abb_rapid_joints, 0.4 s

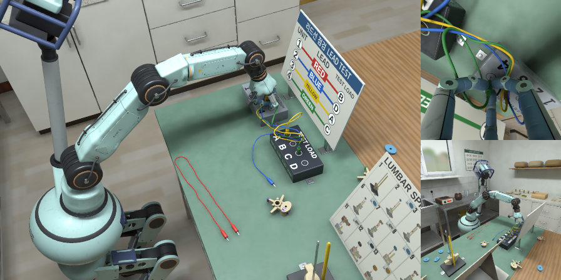R joints -5 32 56 -5 65 -92, 681 47 74, 25 -3 -97, -13 99 -7, 7, tips 0 -13 132, 7 5 140, -11 7 132. Torso joints 51. Base. Camera 178 -1123 1322, 15 65 -74, 94 -32 -10
MoveAbsJ [-5.4,31.8,55.5,-4.7,64.7,-91.6], vmax, fine, tool0;
g_MoveTo 7.2;
Set_thumb [0.0,-13.1,132.0];
Set_index [7.1,5.4,140.5];
Set_middle [-10.6,7.2,132.1];
Set_torso [50.9];
Set_base [0.0,0.0,0.0];

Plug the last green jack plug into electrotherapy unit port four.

MoveAbsJ [-5.5,31.8,55.5,-5.0,65.3,-91.5], vmax, fine, tool0;
g_MoveTo 0.0;
Set_thumb [0.0,-4.0,125.9];
Set_index [2.8,1.8,138.2];
Set_middle [0.1,-2.5,122.6];
